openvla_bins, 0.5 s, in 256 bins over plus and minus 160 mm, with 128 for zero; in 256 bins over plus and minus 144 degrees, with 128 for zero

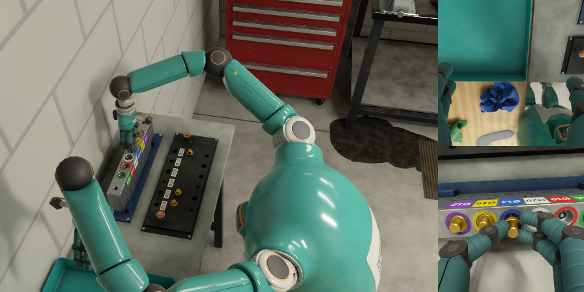R -290 -13 1591, 1 69 72, -19 71 -68, 9, tips 0 -11 145, 12 19 147, -12 13 145. L -286 213 1117, 1 67 74, 24 -72 65, 126, tips 0 75 145, 12 -74 147, -12 -74 147. Base. Camera 1305, -1 -67 -74

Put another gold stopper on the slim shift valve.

129 132 132 128 128 128 0 128 128 128 128 128 128 128 128 128 128 128 128 128 128 128 255 128 128 128 128 128 128 128 128 128 128 128 128
